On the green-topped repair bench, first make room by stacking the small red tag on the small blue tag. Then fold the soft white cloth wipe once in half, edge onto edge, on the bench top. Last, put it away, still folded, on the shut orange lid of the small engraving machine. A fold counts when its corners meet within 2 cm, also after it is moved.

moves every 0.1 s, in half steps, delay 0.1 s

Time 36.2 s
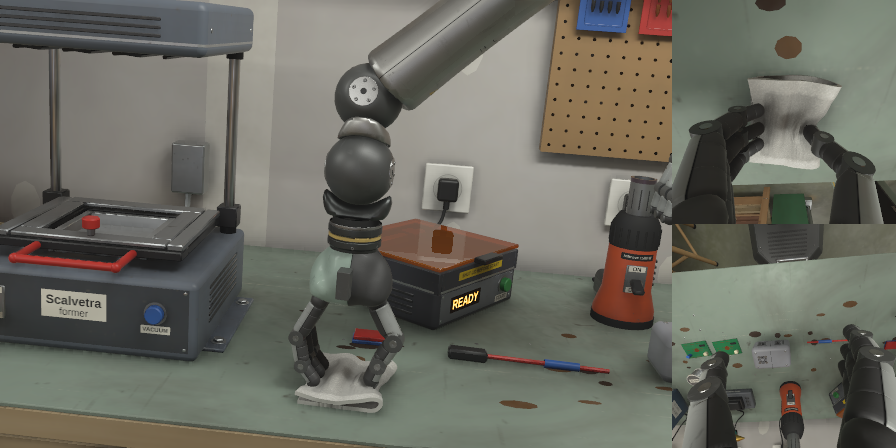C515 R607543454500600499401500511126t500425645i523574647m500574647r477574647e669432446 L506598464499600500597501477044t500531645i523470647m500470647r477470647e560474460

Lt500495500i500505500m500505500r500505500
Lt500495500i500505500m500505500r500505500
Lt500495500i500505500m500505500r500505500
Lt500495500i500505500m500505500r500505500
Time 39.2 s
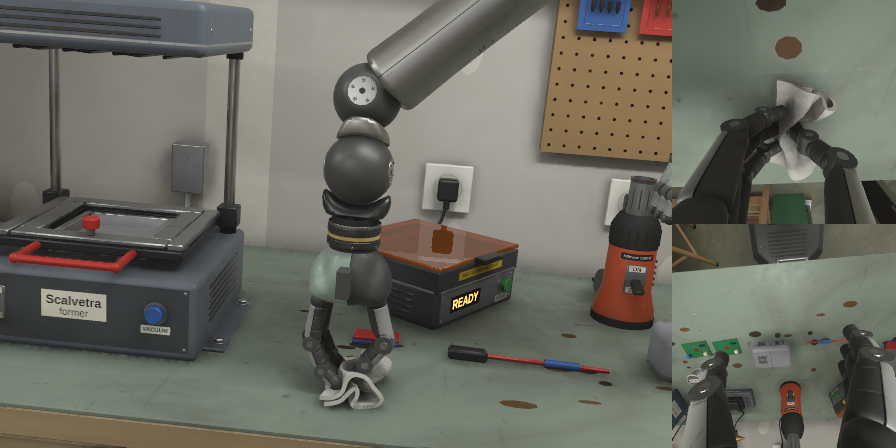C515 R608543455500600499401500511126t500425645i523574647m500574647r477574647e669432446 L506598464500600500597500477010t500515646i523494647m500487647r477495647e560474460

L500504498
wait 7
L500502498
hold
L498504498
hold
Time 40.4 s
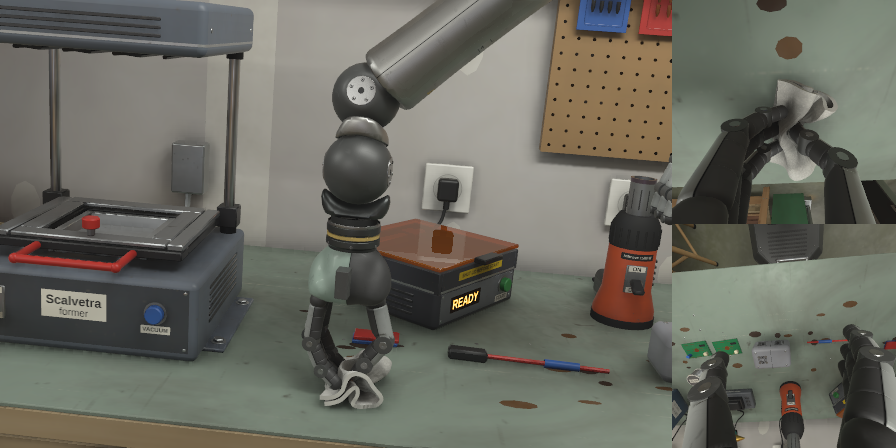C515 R608543455500600499401500511126t500425645i523574647m500574647r477574647e669432446 L505598464500600500597500477010t500515646i523495647m500488647r477495647e560474460

hold
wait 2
L500488498
L500474498
L500460502500496500500
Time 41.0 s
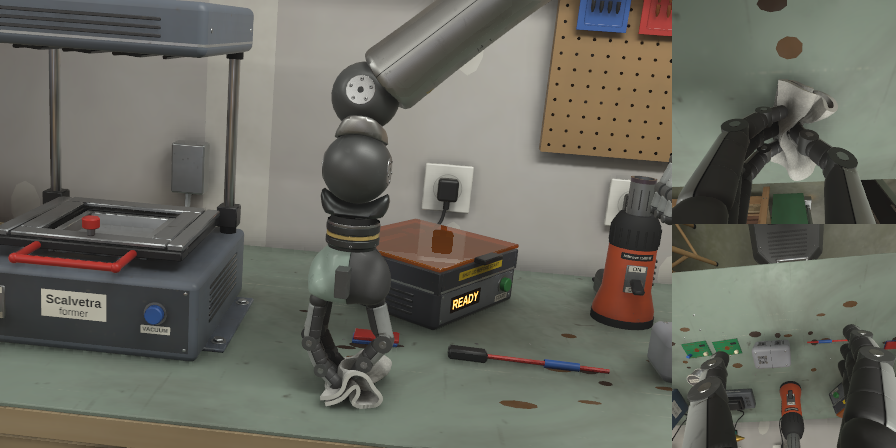C515 R608543455500600499401500511126t500425645i523574647m500574647r477574647e669432446 L505597464500600500597500477010t500515646i523495647m500487647r477496647e560473460

L503448508500492500500
L507442515500484500500
L510446523500478500500
L512456525500478500500
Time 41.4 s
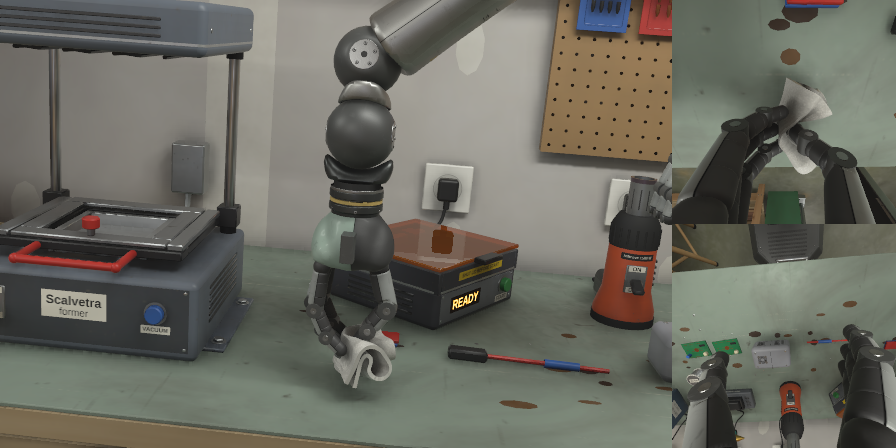C515 R607543455500600499401500511126t500425645i523574647m500574647r477574647e669432446 L506586466500600500599500484010t500514645i523495647m500487647r477496647e562466460

L510468521500482500500e500464500
L505482512500490500500e498480500
hold
hold
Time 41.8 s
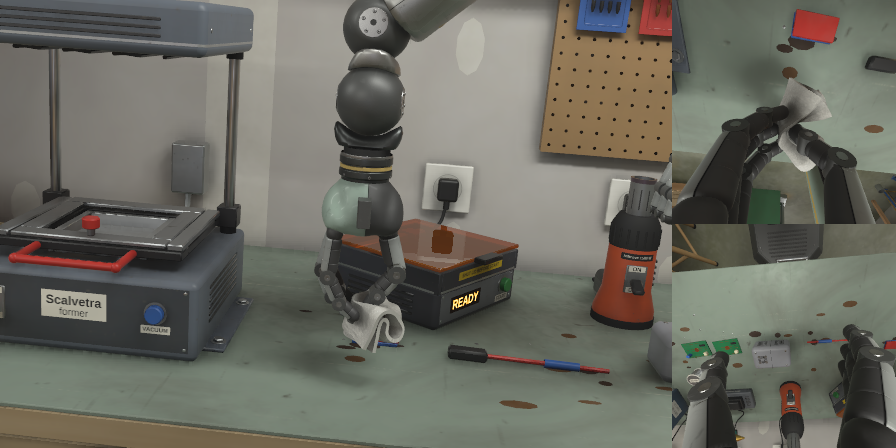C515 R607543455500600499401500511126t500425645i523574647m500574647r477574647e670432446 L508579471500600500600500497009t500514645i523496647m500487647r477496647e563458460

hold
hold
hold
hold
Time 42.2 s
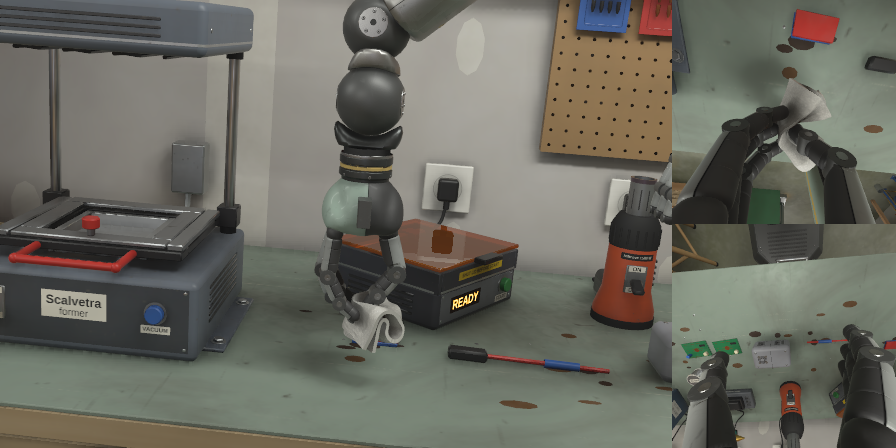C515 R607543455500600499401500511126t500425645i523574647m500574647r477574647e670432446 L508579471500600500600500497009t500514645i523496647m500487647r477496647e563459460

L500498498
L500496500500498500500
L505484514502492498500
L513472531502484498500
L516460547502476498500
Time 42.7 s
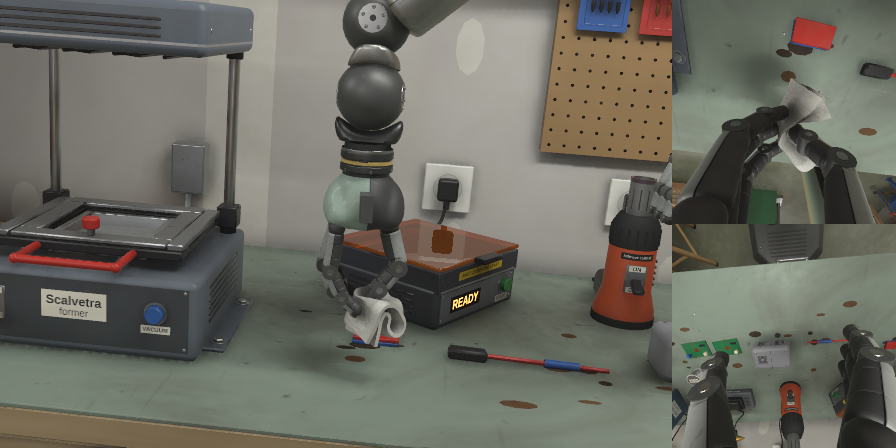C515 R607543455500600499401500511126t500425645i523574647m500574647r477574647e670432446 L509577473501600501600499501009t500514645i523496647m500487647r477496647e563457460

L519452556504472496500
L522446560505470493500
L524444566505468493500e488452499
L524446568503468494500e484454499
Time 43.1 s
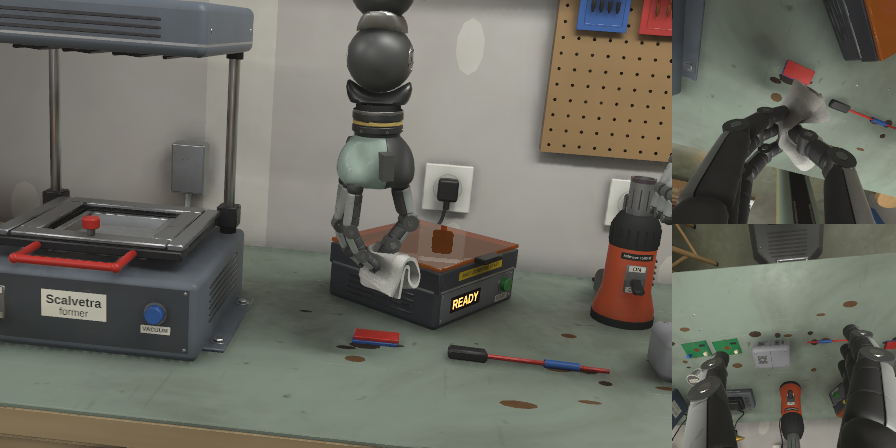C515 R607543455500600499401500511126t500425645i523574647m500574647r477574647e670432446 L513567486504600504597495522009t500514645i523497646m500487647r477496647e563449459

L525450572503468494500e482462500
L527464576503466492500e476478504
L530478584503466492500e469490511
L532492587503470492500e465506515
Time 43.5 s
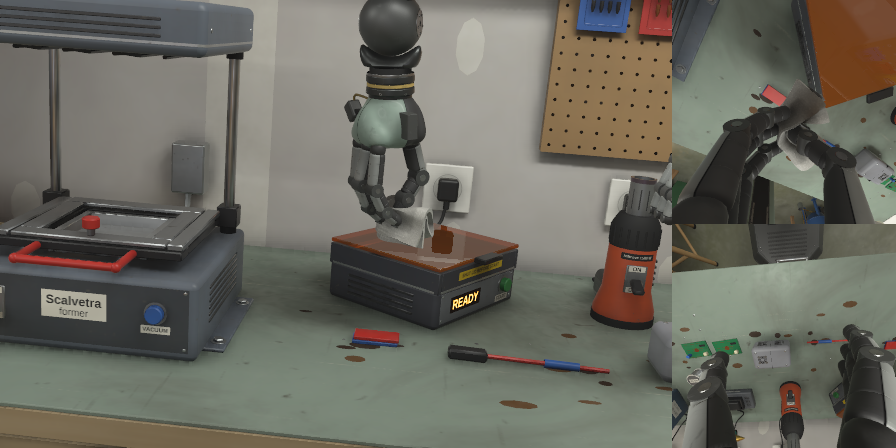C515 R607543454500600499401500511126t500425645i523574647m500574647r477574647e669432446 L519558504508599508588489546009t500513645i523498646m500487647r477496647e559440459

L532502589505470491500e459514518
L532508589505470491500e460528520
L532508589503472490500e470550519
L538518581503476492500e476572520
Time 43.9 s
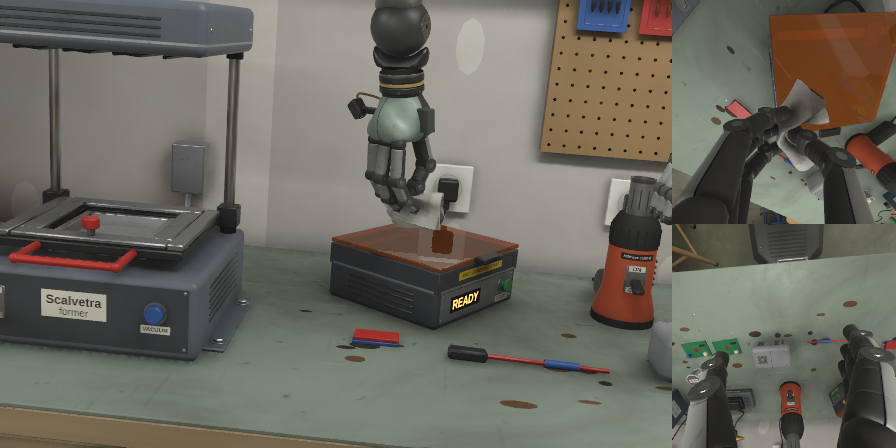C515 R607543455500600499401500511126t500425645i523574647m500574647r477574647e670432446 L526558524512598513575482564009t500513645i523498646m500487647r477496647e552443462

L539532573503482494500e479580516
L539542557502488496500e473588513
L536544541502494498500e473580509
L531538529e472568507
